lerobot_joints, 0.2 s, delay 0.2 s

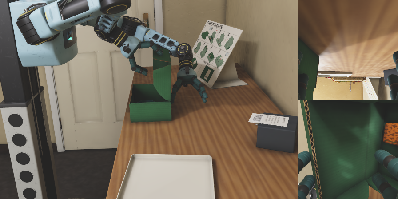R joints 111 16 -113 132 -130 87 122, 424 -17 202, 75 1 -66, -66 -1 -75, 80, tips 18 -54 128, 19 42 131, -19 42 130, -19 -55 128. L joints 68 21 -89 57 -55 51 14, 568 -12 50, 1 -74 -67, 100 1 0, 112, tips 18 66 131, 19 -67 130, -19 -65 131, -19 66 131. Torso joints 720. Base. Camera 460 -1335 534, -4 94 -34, 100 2 -5
{"right_j1.pos": 111.4, "right_j2.pos": 15.9, "right_j3.pos": -112.7, "right_j4.pos": 132.0, "right_j5.pos": -129.9, "right_j6.pos": 87.1, "right_j7.pos": 121.8, "right_grip.pos": 72, "right_thumb_x.pos": 18.3, "right_thumb_y.pos": -54.2, "right_thumb_z.pos": 127.5, "right_index_x.pos": 18.6, "right_index_y.pos": 42.1, "right_index_z.pos": 130.6, "right_middle_x.pos": -18.6, "right_middle_y.pos": 41.7, "right_middle_z.pos": 130.4, "right_ring_x.pos": -18.6, "right_ring_y.pos": -54.7, "right_ring_z.pos": 127.7, "left_j1.pos": 68.5, "left_j2.pos": 21.1, "left_j3.pos": -89.0, "left_j4.pos": 57.1, "left_j5.pos": -54.9, "left_j6.pos": 50.6, "left_j7.pos": 14.2, "left_grip.pos": 100, "left_thumb_x.pos": 18.2, "left_thumb_y.pos": 66.3, "left_thumb_z.pos": 131.1, "left_index_x.pos": 18.6, "left_index_y.pos": -67.4, "left_index_z.pos": 130.4, "left_middle_x.pos": -18.6, "left_middle_y.pos": -65.4, "left_middle_z.pos": 131.3, "left_ring_x.pos": -18.6, "left_ring_y.pos": 65.6, "left_ring_z.pos": 131.1, "t1.pos": 720.3, "forward.pos": 0.0, "left.pos": 0.0, "turn_left.pos": 0.0}

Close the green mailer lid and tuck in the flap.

{"right_j1.pos": 113.9, "right_j2.pos": 21.7, "right_j3.pos": -103.3, "right_j4.pos": 127.1, "right_j5.pos": -109.1, "right_j6.pos": 82.6, "right_j7.pos": 106.9, "right_grip.pos": 49, "right_thumb_x.pos": 19.0, "right_thumb_y.pos": -39.6, "right_thumb_z.pos": 130.7, "right_index_x.pos": 18.6, "right_index_y.pos": 31.2, "right_index_z.pos": 130.7, "right_middle_x.pos": -18.6, "right_middle_y.pos": 31.7, "right_middle_z.pos": 130.4, "right_ring_x.pos": -18.6, "right_ring_y.pos": -36.4, "right_ring_z.pos": 131.0, "left_j1.pos": 68.5, "left_j2.pos": 21.1, "left_j3.pos": -89.0, "left_j4.pos": 57.2, "left_j5.pos": -54.9, "left_j6.pos": 50.7, "left_j7.pos": 14.3, "left_grip.pos": 100, "left_thumb_x.pos": 18.6, "left_thumb_y.pos": 65.6, "left_thumb_z.pos": 131.4, "left_index_x.pos": 18.6, "left_index_y.pos": -70.5, "left_index_z.pos": 128.8, "left_middle_x.pos": -18.6, "left_middle_y.pos": -66.0, "left_middle_z.pos": 131.4, "left_ring_x.pos": -18.6, "left_ring_y.pos": 66.1, "left_ring_z.pos": 131.2, "t1.pos": 720.4, "forward.pos": 0.0, "left.pos": 0.0, "turn_left.pos": 0.0}
